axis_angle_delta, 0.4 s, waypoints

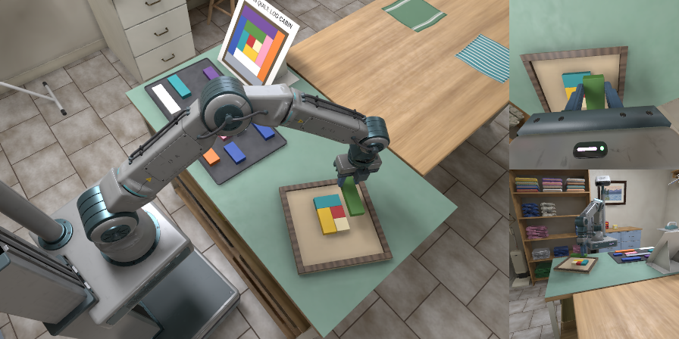R 597 -339 121, 0 0 -100, 81 -59 0, 39. Base. Camera 64 -461 973, 38 35 -86, 69 -73 1

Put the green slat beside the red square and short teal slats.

position: 0.0 -1.7 -2.4; rotation: 0.14 0.51 0.85 0.6; gripper: 3.5
base: 0.0 0.0 0.0
